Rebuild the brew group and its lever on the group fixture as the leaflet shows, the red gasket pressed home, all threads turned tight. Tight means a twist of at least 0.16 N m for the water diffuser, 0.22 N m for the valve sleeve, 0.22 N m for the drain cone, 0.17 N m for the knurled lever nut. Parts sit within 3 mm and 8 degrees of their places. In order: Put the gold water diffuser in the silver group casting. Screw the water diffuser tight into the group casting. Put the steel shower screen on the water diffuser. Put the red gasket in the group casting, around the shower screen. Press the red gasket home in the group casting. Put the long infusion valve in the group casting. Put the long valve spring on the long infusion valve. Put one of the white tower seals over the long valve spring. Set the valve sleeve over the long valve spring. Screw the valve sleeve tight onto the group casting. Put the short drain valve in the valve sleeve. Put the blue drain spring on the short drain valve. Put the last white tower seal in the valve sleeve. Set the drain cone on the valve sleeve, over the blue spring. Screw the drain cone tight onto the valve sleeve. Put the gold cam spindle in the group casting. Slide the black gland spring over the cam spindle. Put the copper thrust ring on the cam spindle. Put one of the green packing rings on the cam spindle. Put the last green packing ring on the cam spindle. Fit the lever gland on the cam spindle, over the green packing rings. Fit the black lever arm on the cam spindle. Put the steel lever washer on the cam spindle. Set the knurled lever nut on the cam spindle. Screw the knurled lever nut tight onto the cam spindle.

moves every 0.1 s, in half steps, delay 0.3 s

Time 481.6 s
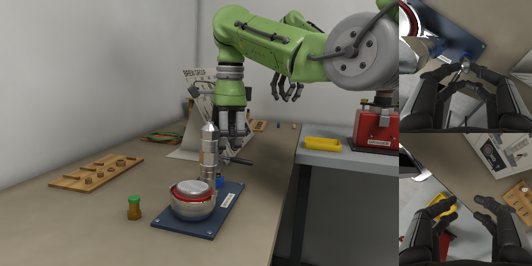C513 R580532540500600500452500588031t518477646i518524647m482524647r482476647e603496472 L517549425500600500485500599014t518515645i518485646m482495642r482505641e558498360

Lt500495498i500509497m500505498r500495498
L502498498500498500500t500501500i500499500m500499500r500501500
Lm500499500
L500498500500496500500t500501500i500498500m500499500r500501500
L500498502500478500500t500502500i500499500m500498500r500502500
L499498504500454500500t500502500i500498500r500502500
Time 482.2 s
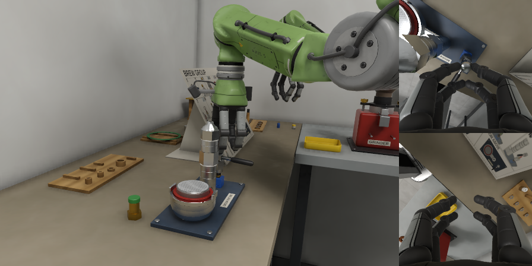C513 R580532540500600500452500588031t518477646i518524647m482524647r482476647e603496472 L518549425500600500484500599018t518517646i518483646m482493642r482507642e558498360

L495498507500422500500
L492500510500398500500t500500499m500499500
L488500511500386502500t500501500i500499500m500492502r500507502
L486500509500384500500i500499500m500490503r500509503
L485498505500384500500t500502501i500499500m500491503r500509503
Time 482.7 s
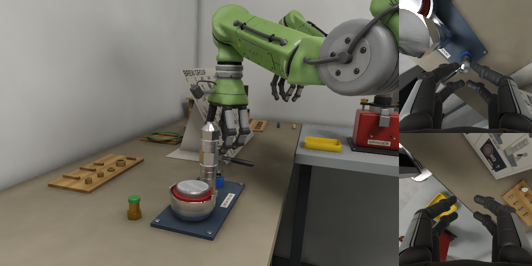C513 R580532540500600500452500588031t518477646i518524647m482524647r482476647e603497472 L517548426501600500454500589022t518519646i518481646m482491642r482509642e557500362

L484498502500382500500i500499500m500494502r500506502e491512514
L485498497500382500500m500496501r500504501
L485500495500388500500r500503501
L488500494500408500500
L492500494500432500500
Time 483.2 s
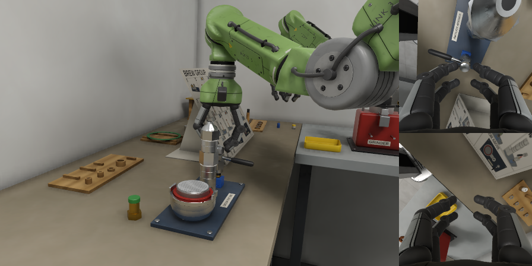C513 R580532540500600500452500588031t518477646i518524647m482524647r482476647e603497472 L513548428500600500400500496026t518521646i518479646m482481646r482519645e554505366

L497498495500462500500
hold
L500498498500498500500
hold
Lt500498500i500502500m500501500r500498500
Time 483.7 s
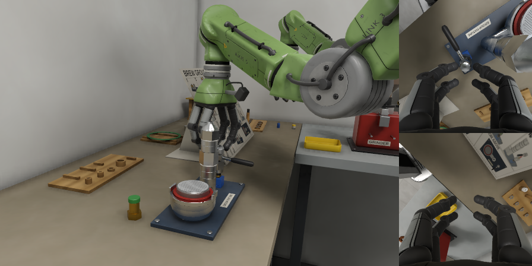C513 R580532540500600500452500588031t518477646i518524647m482524647r482476647e603497472 L510548428500600500421500439026t518521646i518479646m482479646r482521646e553509368

L502500498t500496500i500505500m500504500r500496500
L502502498500502500500t500496500
Lt500496500i500505500m500504500r500496500
L502500498500504500500t500501500i500499500m500504500r500496500
L504498499500520500500t500484493i500524489m500522490r500478490
L506498501500540500500t500469483i500543472m500539475r500460474
L511498502500564500500t500464477i500548463m500541468r500459467
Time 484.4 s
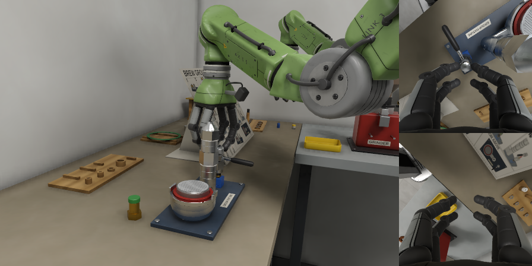C513 R580532540500600500452500588031t518477646i518524647m482524647r482476647e603496472 L510549428500600500421500439019t518517647i518482647m482483646r482517646e553509368

L513498503500584502500t500468481i500543470m500531478r500469478
L515498501500594500500t500470483i500542473m500528481r500471481
L516498498500596500500t500472485i500540475m500526483r500473483
L515496495500598500500t500474486i500538477m500525485r500475484
L515498493500598500500t500475487i500537479m500524486r500476485
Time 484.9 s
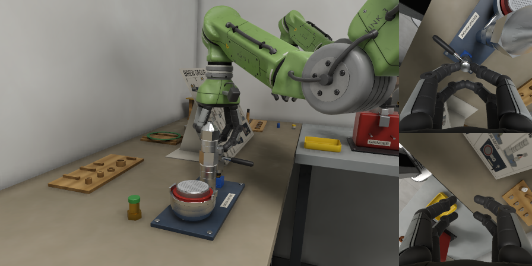C513 R580532540500600500452500588031t518477646i518524647m482524647r482476647e603496472 L512549428500600500405500469013t518514645i518485645m482495641r482505641e554507367

L514498491502596500500t500476488i500536480m500523487r500477487
L512498489500596500500i500535481m500522487r500478487
L509498486500596500500t500477489i500534482m500521488r500479488
L509498486500594500500t500478490i500533483m500519489r500480489
L507498486500578500500t500479490i500532483r500481489
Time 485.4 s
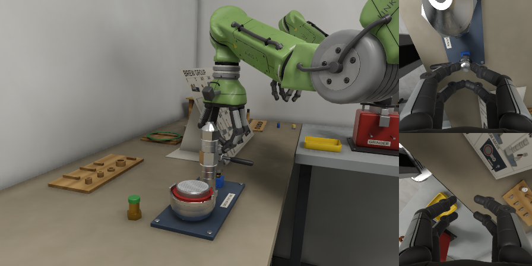C513 R580532540500600500452500588031t518477646i518524647m482524647r482476647e603496472 L515549428500600500415500552014t519515645i518485646m482495642r482505641e556503364

L504500489500558500500t500480491i500530485m500517491r500482491
L501498494500532500500t499481491i500528486m500515492r500484491
Lt499482492i500527487m500514493r500485492
L502498498t500483492i500526488m500513493r500487493
Lt500483493i500525489m500512494
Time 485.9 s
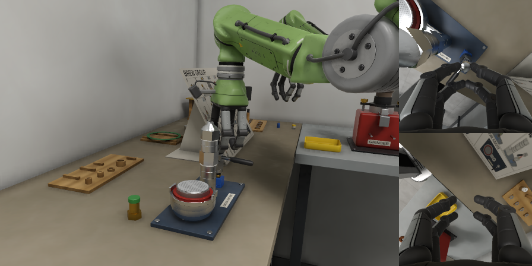C513 R580532540500600500452500588031t518477646i518524647m482524647r482476647e603496472 L518549425500600500479500598014t519515646i518485646m482495642r482505642e558499360

Lt500487495i500519492m500509495r500491495
Lt500496499i500507498m500503499r500497499
Lt499500500i500499500m500499500r500501500
L500498498500498500500t500501500r500501500
L500500500500494500500t500501500i500499500m500499500r500501500
L500500502500476500500t500502500i500499500m500498500r500502500
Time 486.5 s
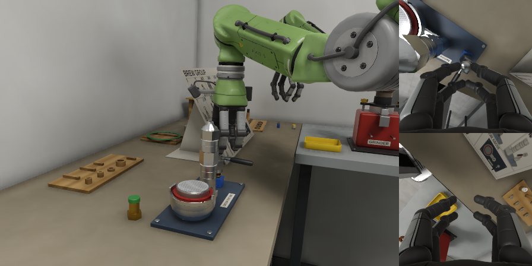C513 R580532540500600500452500588031t518477646i518524647m482524647r482476647e603496472 L518549425500600500484500599016t519516647i518484647m482494643r482506643e558498360

L499500504500454500500t500504499i500497499m500497500r500503500
L495498507500424500500i500497499
L492498510500398500500t500501500m500496501r500504501e491512514
L490500510500386502500i500499500m500493502r500508502
L488500509500384502500t500500501i500499501m500491503r500509503
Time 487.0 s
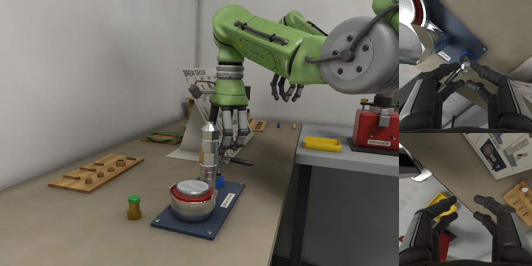C513 R580532540500600500452500588031t518477646i518524647m482524647r482476647e603497472 L517549426500600500462500593023t518520646i518481646m482491643r482509643e557499361

L485500505500384500500m500492502r500508502
L484498502500382500500m500495502
L483500498500384500500m500497501r500503501
L485498495500388500500
L488500492500406500500
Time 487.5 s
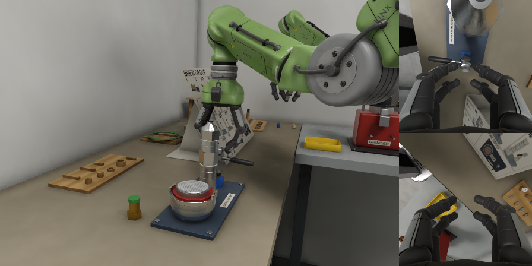C513 R580532540500600500452500588031t518477646i518524647m482524647r482476647e603497472 L514549428500600500401500517027t518521647i518478647m482481645r482519646e555504365

L492500494500430500500
L495500495500462500500
hold
hold
L502498498
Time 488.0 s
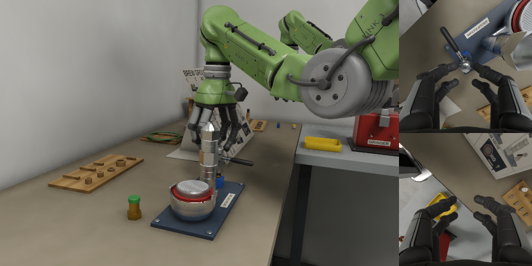C513 R580532540500600500452500588031t518477646i518524647m482524647r482476647e603497472 L511549428500600500420500440027t518521647i518478647m482479646r482521647e553509368

Lt500497500i500503500m500502500r500497500
Lt500494500i500505500m500504500r500495500
L502500498500502502500i500505500m500504500
Lt500496500i500505500m500504500r500495500
L502500498500506500500t500494498i500508497m500506498r500493498
L504500499500520500500t500485493i500522490m500520491r500480491
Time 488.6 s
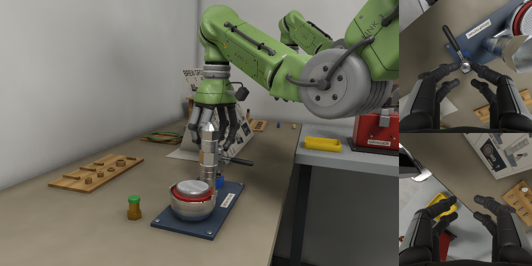C513 R580532540500600500452500588031t518477646i518524647m482524647r482476647e603497472 L510548427500600500421500438020t518517647i518481647m482482646r482518647e553509368

L506498501500538500500t500478488i500531483m500528485r500472484
L511498504500564500500t500482491i500526487m500517491r500483491
L513498503500584500500t500483493i500525489m500512495r500488495
L515498501500596500500t500484494i500523490m500511496r500489496
L516498498502596500500t500485494m500510496r500490495
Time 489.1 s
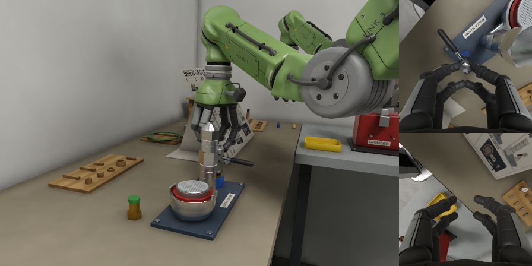C513 R580532540500600500452500588031t518477646i518524647m482524647r482476647e603497472 L511549428499600500411499455014t518514646i518484646m482494642r482505642e554508367

L515498495500598500500t500486494i500520492m500508497r500492496
L515498493500598500500t500489495i500516494m500504498r500496498
L514498491500596500500t500492497i500512496m500501500r500499500
L514498489500596500500t500493498i500510497m500498501r500501501e509476484
Re500500500 L511500487500598500500t500494498i500509497m500497501r500502501e509474484
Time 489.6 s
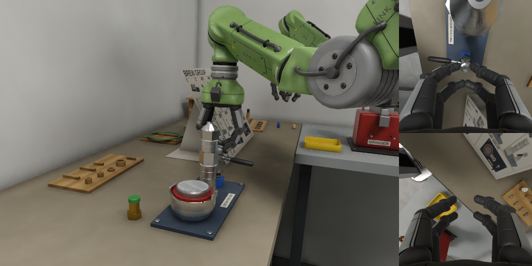C513 R580532540500600500452500588031t518477646i518524647m482524647r482476647e603497472 L515549428500600500407500537015t518514647i518484646m482494643r482505643e555505365

L509500486500594500500t500495498i500508498m500497501r500503501
L505500487500578500500t500496498i500506498m500496501r500504501
L504500489500558500500i500505498m500496501r500504501
L503498493500532500500i500506498
L501498496t500493498i500510497m500503499r500497499
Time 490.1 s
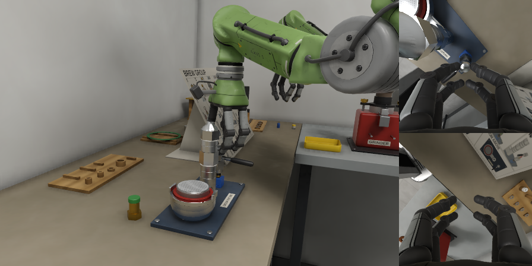C513 R580532540500600500452500588031t518477646i518524647m482524647r482476647e603496472 L517549426500600500466500594016t518515647i518483647m482491644r482508644e557499361

Lt500489496i500516494m500509496r500491496
Lt500486495i500520492m500513495r500487495
Lt500490496i500514494m500507497r500494497
Lt500497499i500505499m500499501r500501501
L502498498500498500500t500501500i500499500m500496501r500504501
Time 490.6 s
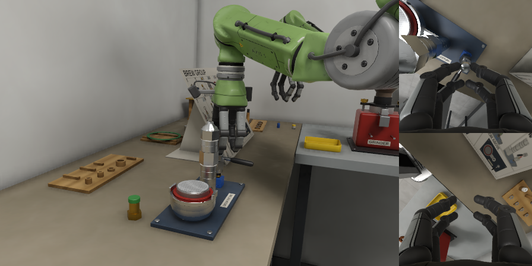C513 R580532540500600500452500588031t518477646i518524647m482524647r482476647e603496472 L518549425500600500485500599015t519515647i518484647m482493643r482506643e558498360

Lt500502500i500498500m500495501r500505501
L500500498500494500500t500502500i500498500m500495501r500505501
L498500502500478500500t500502500i500498500m500496501r500504501
L499500504500454500500t500504500i500496500m500494501r500507501
L498498509500422500500i500497500m500493502r500508502
L494498510500398500500m500494502r500507502
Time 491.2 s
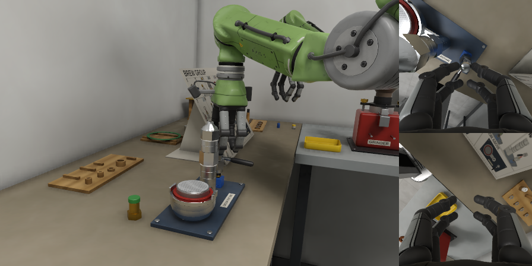C513 R580532540500600500452500588031t518477646i518524647m482524647r482476647e603496472 L517549425500600500481500598020t519518647i518481647m482488644r482511644e558498360

L488500511500386500500m500495501r500505501
L486500509500384500500
L485500505500384500500r500502500
L484498502500384502500
L485498497500384502500
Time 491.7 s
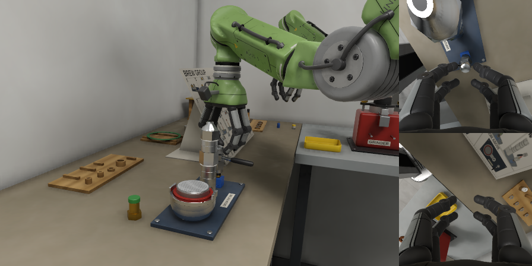C513 R580532540500600500452500588031t518477646i518524647m482524647r482476647e603496472 L515549428500600500417500556027t519521647i518478647m482480646r482520646e556502364

L485498495500386500500
L486500493500406500500
L490500494500432500500
L497500495500464500500
L500498498500486500500
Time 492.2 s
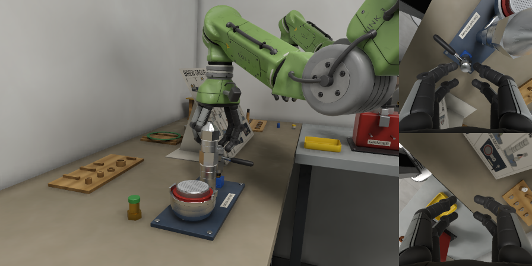C513 R580532540500600500452500588031t518477646i518524647m482524647r482476647e603496472 L511549428500600500409500458027t519521647i518478647m482479646r482521646e554508367

hold
hold
L502500498t500496499i500504499m500502500r500498500
L502500498500502500500t500494499i500506499m500504500r500496500
Lt500494500i500506500
L502500498502506500500i500505500m500504500r500496500
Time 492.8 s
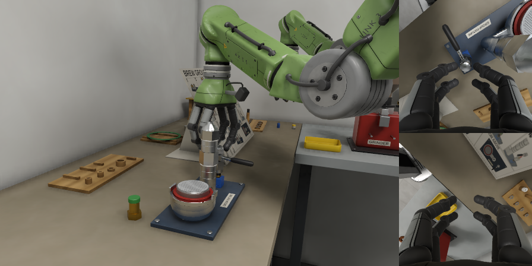C513 R580532540500600500452500588031t518477646i518524647m482524647r482476647e603496472 L510549428500600500421500438027t519521647i518478647m482479646r482521646e553509368

L504500499502520500500t500499500i500501500m500500501r500499500
L506500501500538500500t500483492i500524489m500522490r500478490
L511500502500564500500t500470483i500541474m500539476r500461476
L513498501500584500500t500470482i500542472m500536476r500464476
L516496500500594500500t500473485i500538477m500524485r500476485
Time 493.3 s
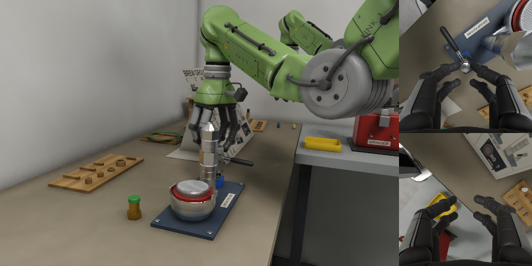C513 R580532540500600500452500588031t518477646i518524647m482524647r482476647e603496472 L511549428500600500416500446018t519517647i518482647m482484646r482516646e553509367

L516496498500596500500t499476488i500534481m500521488r500479488
L516498496500598500500t499478490i500532483m500519490r500482490
L515498493500598500500t499479490i500531484m500517491r500483491
L514498491502598500500t500480491i500529486m500516492r500484492
L512498489500596500500t500482492i500527487m500514493r500486493
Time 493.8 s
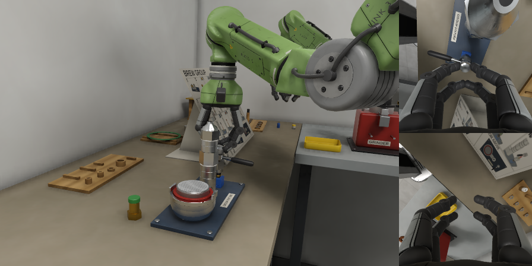C513 R580532540500600500452500588031t518477646i518524647m482524647r482476647e604496472 L514549428500600500402500520014t519514646i518484646m482495642r482505641e555506366

L511498487500596500500t500483492i500525488m500512494r500488494
L509498486500594500500t500484493i500524489m500511495r500489495
L505498487500578500500t500485494i500522491m500510496r500491496
L504498489500556500500i500521491m500509496
L503498493500532500500t500486494m500508496r500492496
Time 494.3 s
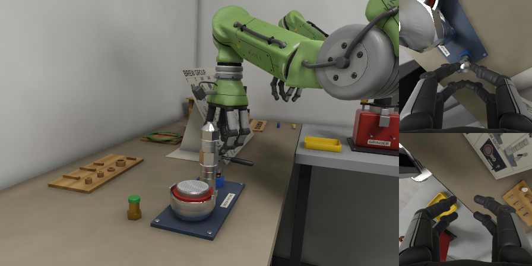C513 R580532540500600500452500588031t518477646i518524647m482524647r482476647e603496472 L517549426500600500452500588014t518515646i518484646m482494642r482505642e557502362

Lt500487495i500519492m500507497r500493497
Lt500488495i500518493m500506497r500494498
Li500517493m500505498r500495498
Lt500491497i500513496m500504499r500496499
Lt500497499i500505498m500501499r500499499
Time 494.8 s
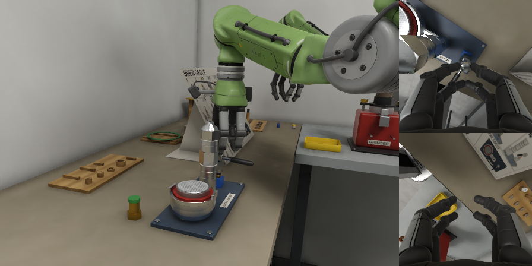C513 R580532540500600500452500588031t518477646i518524647m482524647r482476647e603496472 L518549425500600500485500599015t519515646i518484646m482494643r482506642e558499360

L502500498500498500500t500501500i500499500m500500499r500500499
Lt500501500m500499500r500501500
L502498498500494500500t500501500i500499500m500498500r500502500
L500498500500478500500t500502499i500498499m500498500r500502500
L499500504500454500500t500504500i500495500m500493501r500507501
L496500509500422500500t500504500i500496500m500491502r500510502
L492498512500398500500i500499500m500491503r500510503
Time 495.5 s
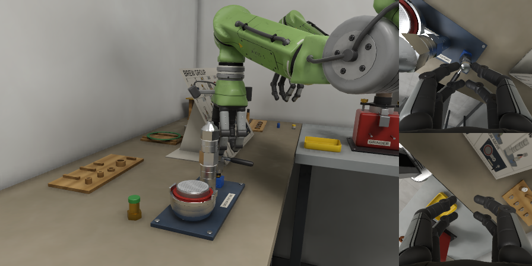C513 R580532540500600500452500588031t518477646i518524647m482524647r482476647e603496472 L518549425500600500483500599019t519517647i518482647m482492643r482508643e558499361

L488498511500386500500m500493502r500507502
L486500509500384500500r500504502
L485500505500384500500m500497501r500503501
L484498502500384502500
L485498497500384502500
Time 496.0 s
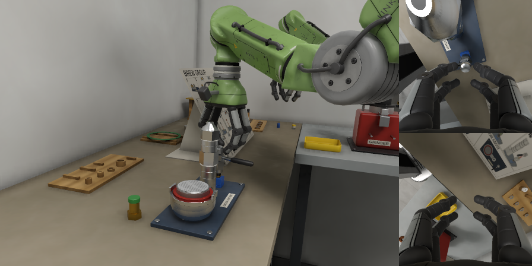C513 R580532540500600500452500588031t518477646i518524647m482524647r482476647e603496472 L515549428500600500417500556027t519522647i518478646m482481646r482519646e556503364

L485500495500386500500
L488500492500406500500
L490500492500432500500
L497500495500462500500
L500498498
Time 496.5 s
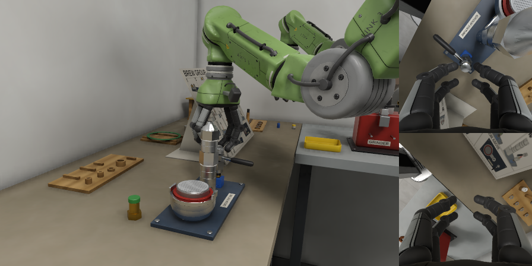C513 R580532540500600500452500588031t518477646i518524647m482524647r482476647e603496472 L512549428500600500406500467027t519522647i518479646m482479647r482521646e554509367

hold
hold
hold
hold
hold
L500502498
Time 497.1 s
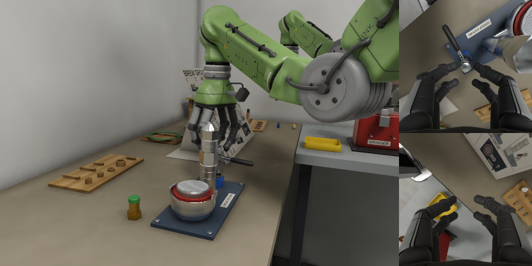C513 R580532540500600500452500588031t518477646i518524647m482524647r482476647e604496472 L510549428500600500421500439027t519522647i518479646m482479647r482521646e553510368

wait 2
L502498498
hold
Lt499495500i500505500m500505500r500495500
L502498498
Lt500495500m500505500r500495500
L502498498500502500500t500496498i500505498m500506498r500495498
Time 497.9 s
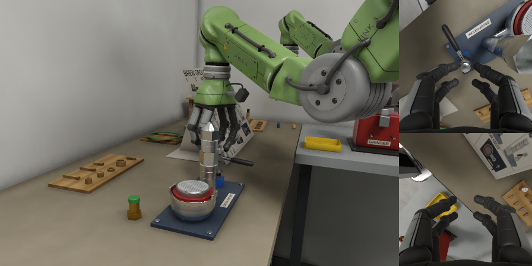C513 R580532540500600500452500588031t518477646i518524647m482524647r482476647e603496472 L510549428500600500421500439027t519522647i518479646m482479647r482521646e553510368

L502498500500512500500t500483493i500523490m500523490r500477490
L504500501500528500500t500473486i500538478m500536478r500464479
L509500502500552500500t500472484i500540475m500532478r500467479
L513498501500576500500t500474486i500537478m500526484r500474484
L515498501500590500500t500477489i500533483m500522488r500479488
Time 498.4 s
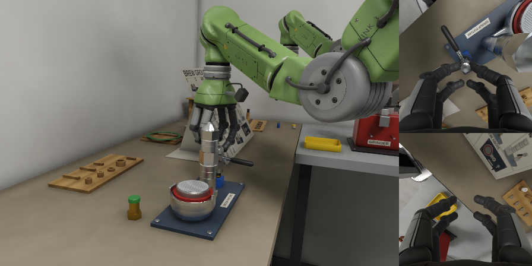C513 R580532540500600500452500588031t518477646i518524647m482524647r482476647e603496472 L511549428500600500418500443015t518515646i518484646m482495642r482506642e553510368

L516498498500596500500t500479490i500531484m500519489r500481489
L518498496500598500500t500481491i500529486m500517490r500483491
L515498495500598500500t500482492i500527487m500515492r500485492
L515498493500596500500t500483493i500525488m500514493r500486493
L512498489500596500500t500484494i500524489m500513494r500487494
